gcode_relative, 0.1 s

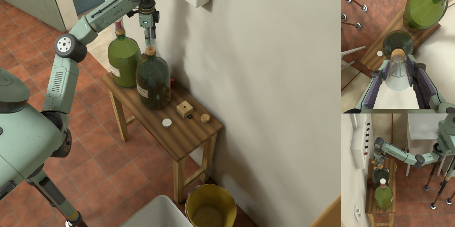R 808 21 416, 0 0 -100, 87 50 0, 38. Base. Camera 36 -724 1365, 44 37 -82, 62 -78 -1

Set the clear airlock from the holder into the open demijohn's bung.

G91 G1 X0.0 Y0.0 Z-7.8 A0.0 B0.0 C0.0 S0.0
